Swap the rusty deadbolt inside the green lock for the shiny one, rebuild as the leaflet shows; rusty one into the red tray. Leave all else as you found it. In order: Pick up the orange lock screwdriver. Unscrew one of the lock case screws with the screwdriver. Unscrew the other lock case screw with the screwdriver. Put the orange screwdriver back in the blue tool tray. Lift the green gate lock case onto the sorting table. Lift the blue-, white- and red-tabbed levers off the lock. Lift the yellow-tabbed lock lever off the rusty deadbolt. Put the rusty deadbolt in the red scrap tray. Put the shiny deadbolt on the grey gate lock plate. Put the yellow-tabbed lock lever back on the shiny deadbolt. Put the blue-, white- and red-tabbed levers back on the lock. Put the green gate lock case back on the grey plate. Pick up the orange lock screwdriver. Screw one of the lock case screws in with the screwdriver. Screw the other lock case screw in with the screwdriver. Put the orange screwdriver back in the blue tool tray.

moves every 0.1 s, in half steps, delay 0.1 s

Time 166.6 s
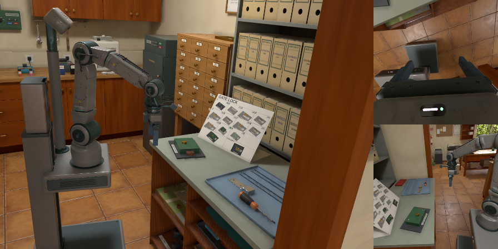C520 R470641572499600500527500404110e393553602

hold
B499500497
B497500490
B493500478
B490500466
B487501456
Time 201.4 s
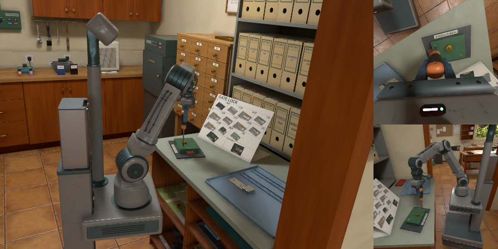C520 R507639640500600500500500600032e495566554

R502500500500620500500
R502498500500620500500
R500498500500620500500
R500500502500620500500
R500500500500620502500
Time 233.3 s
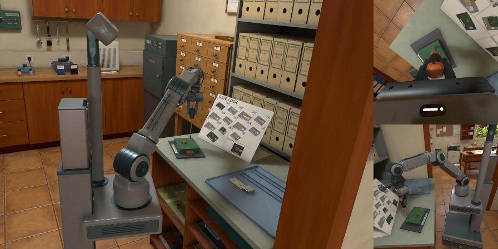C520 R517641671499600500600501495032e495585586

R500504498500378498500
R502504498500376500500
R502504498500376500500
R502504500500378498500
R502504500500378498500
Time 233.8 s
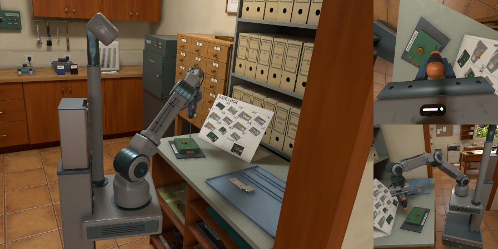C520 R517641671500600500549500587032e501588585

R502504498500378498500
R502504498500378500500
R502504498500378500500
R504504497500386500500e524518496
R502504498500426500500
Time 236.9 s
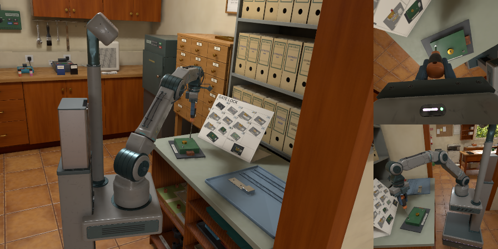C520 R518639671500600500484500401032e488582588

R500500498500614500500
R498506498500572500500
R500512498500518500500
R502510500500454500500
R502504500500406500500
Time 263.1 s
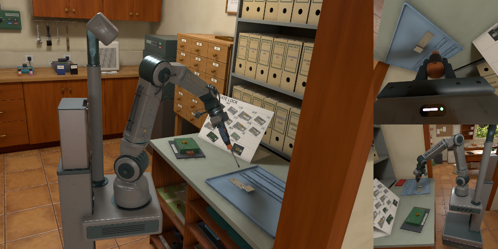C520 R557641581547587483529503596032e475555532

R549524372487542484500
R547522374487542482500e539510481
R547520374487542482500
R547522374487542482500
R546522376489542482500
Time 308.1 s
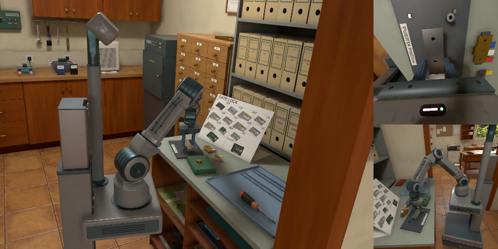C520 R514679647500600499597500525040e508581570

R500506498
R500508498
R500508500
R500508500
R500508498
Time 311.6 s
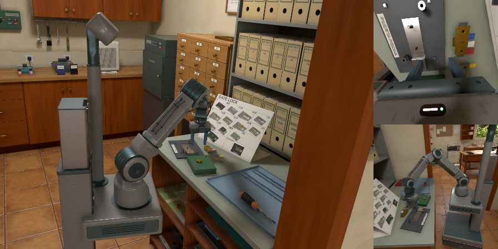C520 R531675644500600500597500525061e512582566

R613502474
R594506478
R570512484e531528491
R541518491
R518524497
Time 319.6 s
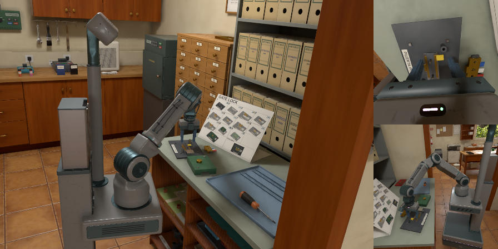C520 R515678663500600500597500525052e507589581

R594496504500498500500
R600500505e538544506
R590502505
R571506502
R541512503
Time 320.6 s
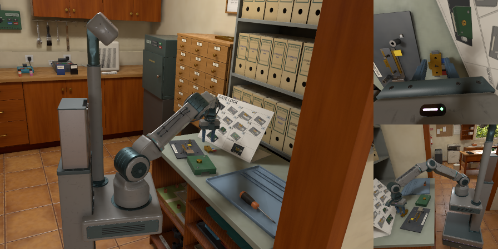C520 R543678664500600500597500526042e517601583

R500512500
R498526502
R498538502
R500542500
R500536500
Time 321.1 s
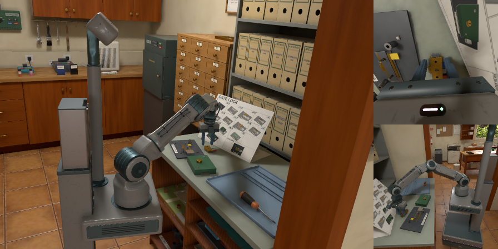C520 R542684665500600500597500526042e517603584

R500524500
R500512500
R500504498
hold
R500500498500500500492
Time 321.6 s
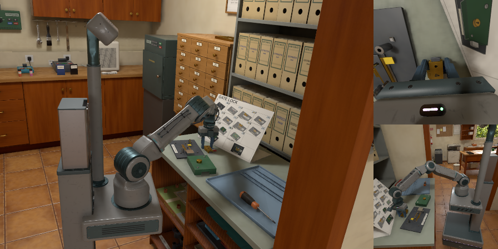C520 R542689665500600500597500526042e518605584

hold
R500502500500500500492
hold
R500500500
hold
R500500500500500500492
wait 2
R500490500
R500476500
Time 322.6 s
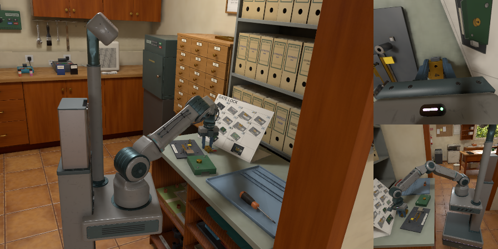C520 R542689664500600500597500526032e518605584

R500452500
R498438500
R486442498
R469458497
R442476494
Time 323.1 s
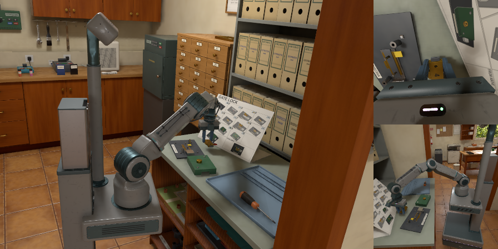C520 R541678665500600500597500526032e516600583

R418490494e480464487
R401496493
R399498491
R413500493
R434506493
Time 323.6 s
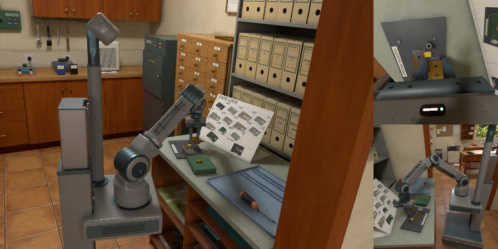C520 R520675663500600500597500526032e509590580

R463512496
R484516499
R496512499
hold
hold
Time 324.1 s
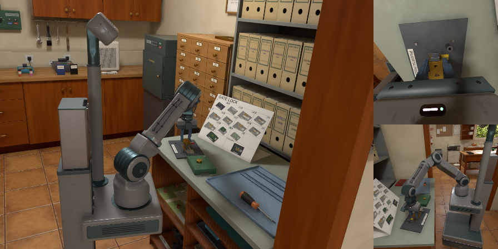C520 R510678662500600500597500526032e506588580

hold
hold
R500498500498502500500
R500500500
R500502502500502500500
R500504500
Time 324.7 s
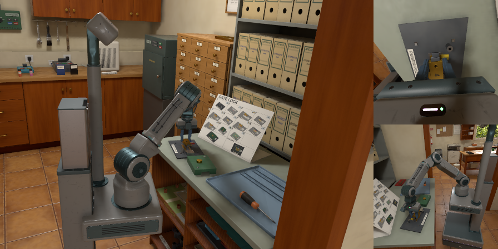C520 R511679662500600500597500525032e506588581

R500508500
R500508498
R500508498
R500508498
R500508500
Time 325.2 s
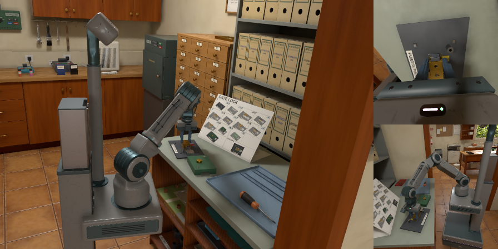C520 R511681662500600500597500525032e507589581

R500508500
R500508500
R500508500
R500506500
hold
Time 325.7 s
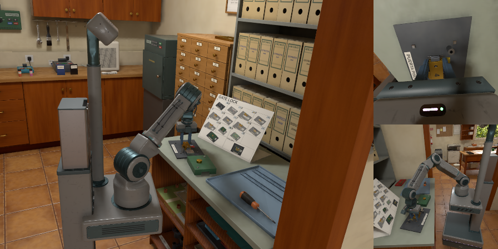C520 R511684662500600500597500525032e507590582

hold
R500500498
hold
R500502498
hold
hold
R500498500
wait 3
R500500500500500500510
R500500500500500500507
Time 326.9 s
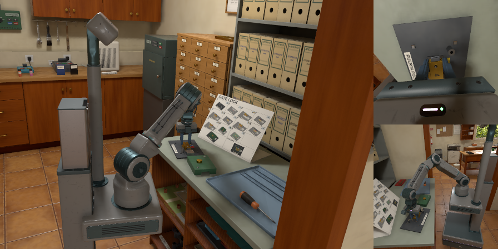C520 R511684662500600500597500525032e507590582

hold
hold
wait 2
R500488498
R500474498
R501450496
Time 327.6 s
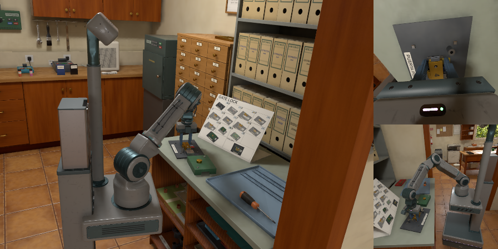C520 R511683662500600500597500525039e507590582

R503436491500500500505
R509446468
R518468440
R526484412
R530492393
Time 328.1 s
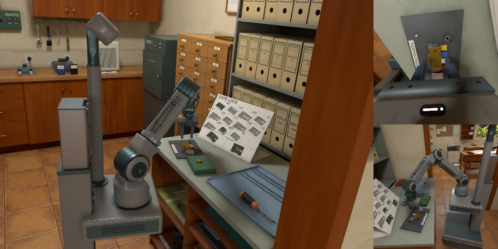C520 R513671655500600500597500525044e505582574

R533496383
R534496380e488456409
R534496380500498500500e483460412
R535496382e476462419
R530496393e472468432
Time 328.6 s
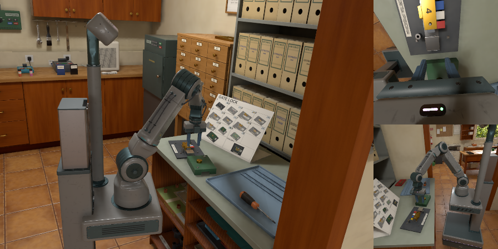C520 R521670625500600501597500525044e502569550

R525498408
R519500434
R511498460
R505500483
hold
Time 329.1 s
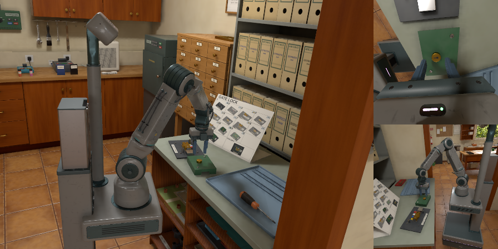C520 R527669604500600500597500525044e496563537

hold
hold
R500514500
R500530500
R500544500
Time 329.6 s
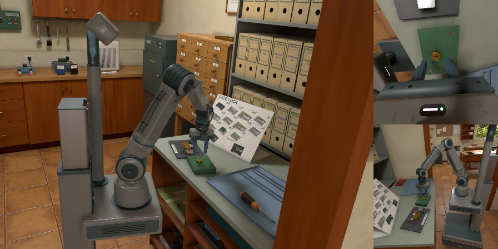C520 R527670604500600500597500525044e497563537

R500548500
R500540500
R500526500
R500512500
R500504500
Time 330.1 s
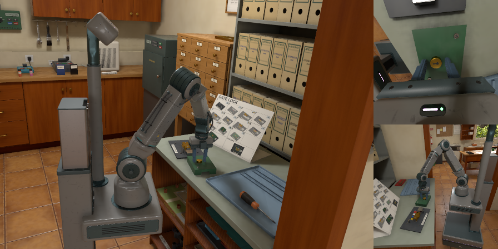C520 R527681604500600500597500525044e502567540

hold
R500500500500500500492
hold
R500500500500500500492
hold
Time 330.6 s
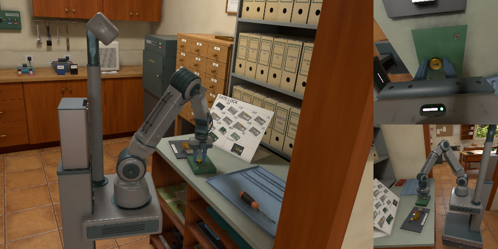C520 R527681604500600500597500525036e503567541

R500500500500500500492
hold
hold
hold
R500490500500500500490
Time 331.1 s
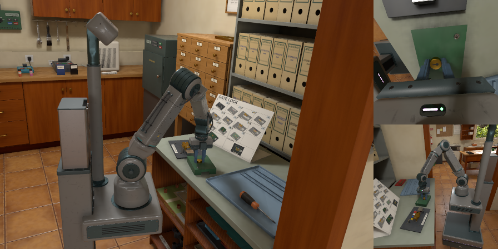C520 R527681604500600500597500525028e503567541

R500476500500500500490
R500452500500500498490
R500436500
R497434509
R494446521
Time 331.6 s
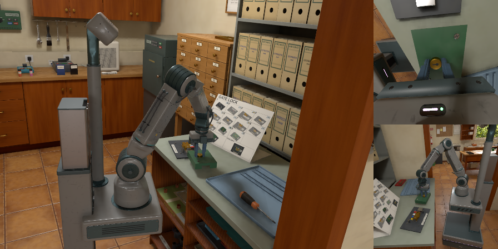C520 R527671604500600500597500525028e498564539

R485468543
R475486567
R467496593
R464498608e535534565
R460498612
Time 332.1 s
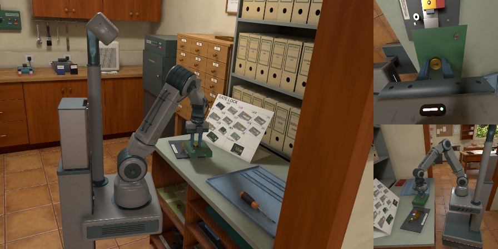C520 R521666621500600499597500525028e498565545

R458498613502500502500
R460496608
R464498599
R473504578
R479510556
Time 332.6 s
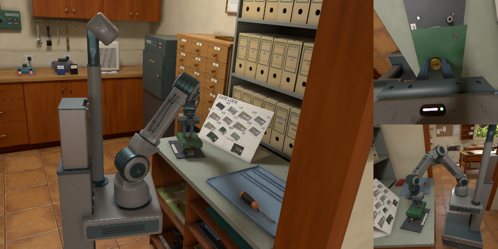C520 R511666649500600500597501525028e504576566

R491514530
R496516511
R500508500
R500502498
R500496500
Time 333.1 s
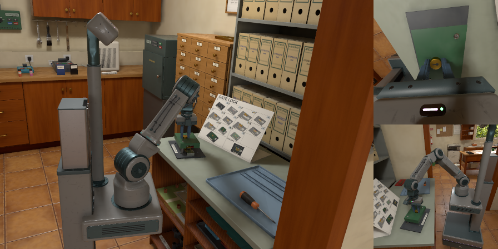C520 R509670655500600500597500525028e504580573

R500496500
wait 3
R500498498
R500502498
R500506500
R500506500
R500506500
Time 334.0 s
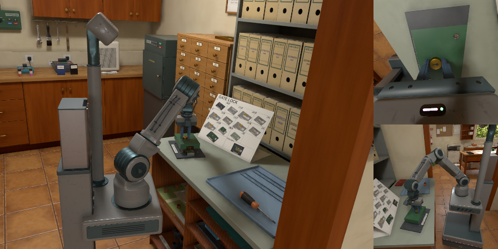C520 R509672655500600500597500525028e504581573

R500506498
R500506498
R500506498
R500506500
R500506500
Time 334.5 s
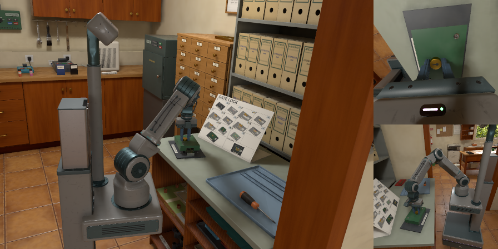C520 R509674655500600500597500525028e505582574

R500506500
R500506498
R500508498
R500508500
R500506500
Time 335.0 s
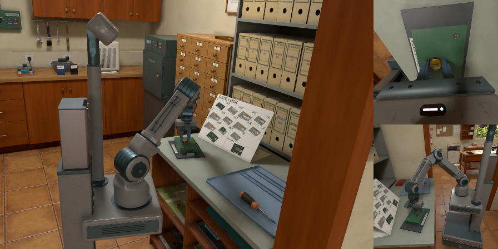C520 R509677655500600500597500525028e505583575

R500504500500500498500
hold
hold
hold
hold
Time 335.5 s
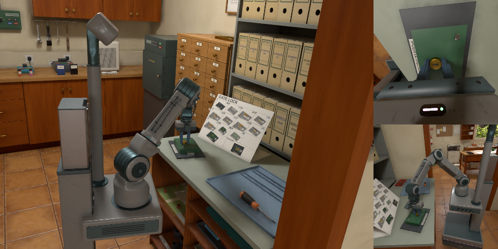C520 R509679655500600500597500525028e505583576

R500500498
hold
hold
R500496500
hold
hold
hold
R500500500500500500515
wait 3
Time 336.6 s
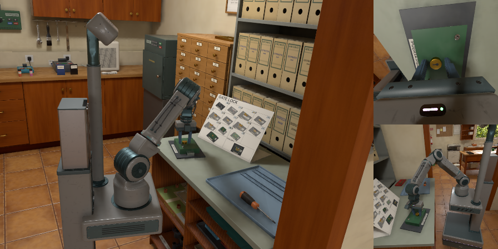C520 R509679655500600500597500525043e505583576

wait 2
R500486498
R501474496500500500510
R509462480496498499500
R520462460491496497500
R535474429487494494500
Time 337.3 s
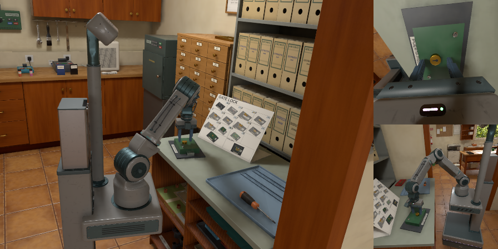C520 R510674653501600499597500526053e504581574

R550490402480494491500
R558498387476494490500
R559500380476492490500
R560498378476492490500
R562498378474492490500e496480454
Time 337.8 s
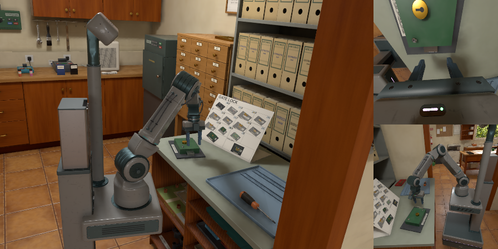C520 R523671628509598482595497532053e502573562

R562498378474492490500
R562498378474492490500
R562496378474492488500
R562496378474492488500
R561496380476492490500
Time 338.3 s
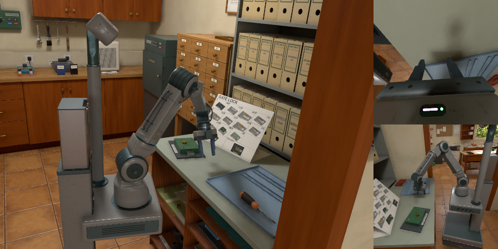C520 R539670596520590462592497540053e500568551

R561496380476492490500
R563496380474492488500
R563494380474492488500e503496473
R561494382476492488500
R559496384476492490500
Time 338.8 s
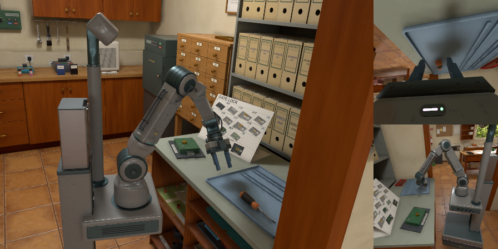C520 R556669564531577444588498547053e499565544

R550500402480492491500
R540508424485494493500
R523518456489496496500
R511524482
R503516495
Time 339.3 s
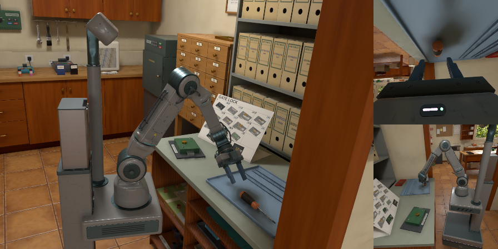C520 R567670541539565435585500552053e502566540

R500506500500500498500
hold
hold
R507508493500502500500
R515518483
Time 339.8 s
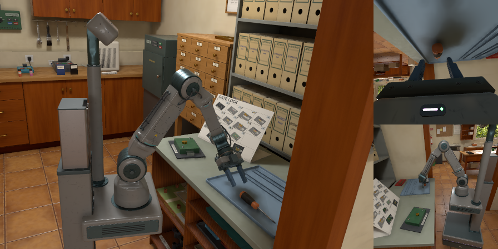C520 R568672540540564435585500552053e503567540

R527534469500504500500
R534542460500504500500
R531542458
R524536463
R515528471
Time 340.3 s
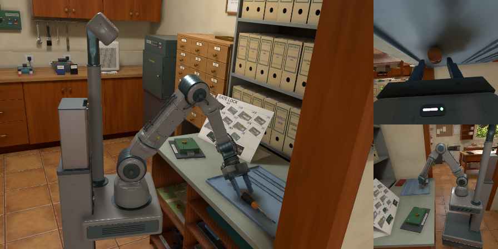C520 R575681533538564433587500550053e511573539

R511520480
hold
hold
R500500500
R500500500500500500477
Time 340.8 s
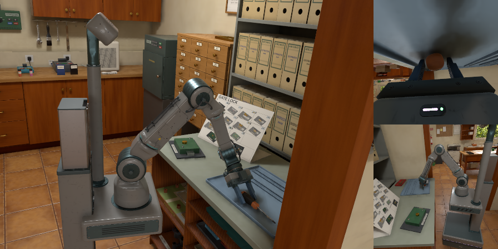C520 R577685528538564434587500550053e515575538

hold
hold
hold
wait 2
R500486500
R500470502500502500500e484484489
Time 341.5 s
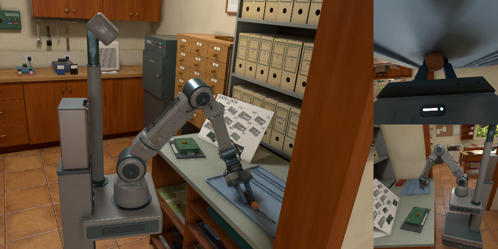C520 R577685528538564434587500550034e515575538

R495446507502508500500
R490432512506520499500
R478436528510538498500
R467452544514556500500
R461462555518566501500
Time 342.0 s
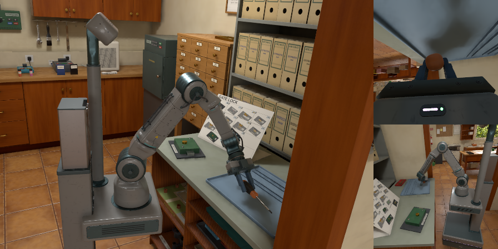C520 R574672531528567432593497536034e508570536

R459462558518570501500
R460464560518572501500
R460466564518572501500
R460464564518572499500
R462464563517570495500
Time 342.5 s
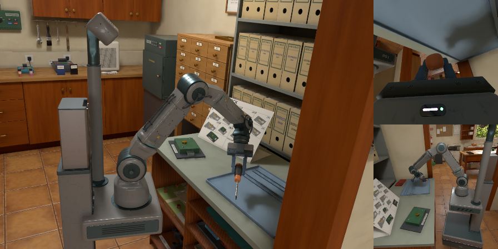C520 R564662547486579440596496474034e510571539

R464468563515570491500
R466470563512572488500
R468472564510572486500
R468474564507572485500
R470476564507572483500e468480493
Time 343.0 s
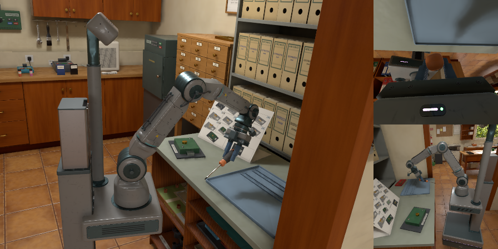C520 R554653564464588468561496421034e506569540

R472476564507572483500
R474476563507572483500
R475474565507570483500
R474476561503570483500
R476480561499570484500
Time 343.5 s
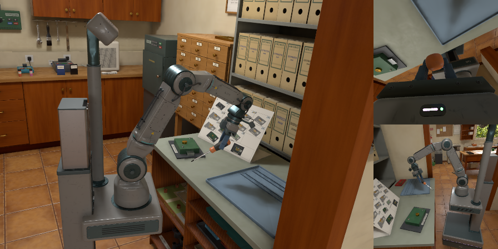C520 R547647581468595497499497400034e495563539

R476484559493570485500
R475484557489570486500
R475486557489570486500
R477486555487570486500
R477486553488570488500
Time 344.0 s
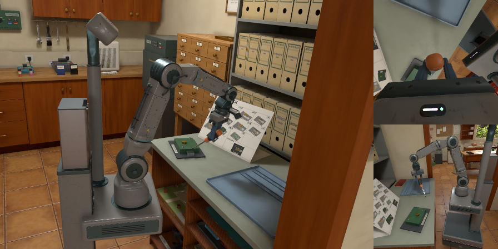C520 R540643596485599507438496421034e483558541

R477488553488568488500
R478498550490562488500
R481512544492550489500
R485534533495532495500
R490550526498514498500
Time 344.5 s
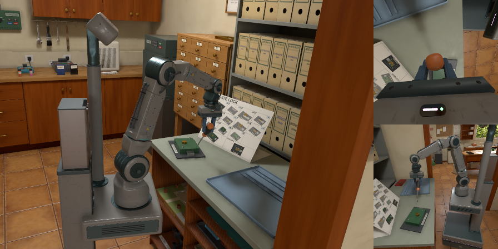C520 R535642610499600501405499468034e479558547

R494552523500504500500
R492538526
R490512534
R488488547
R484474560
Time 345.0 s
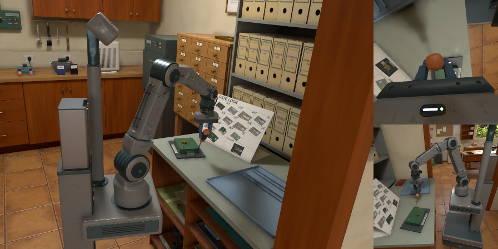C520 R532652617500600500403500474034e483561553

R483470564
R481476568
R483482568
R487492555500502500507
R490496538
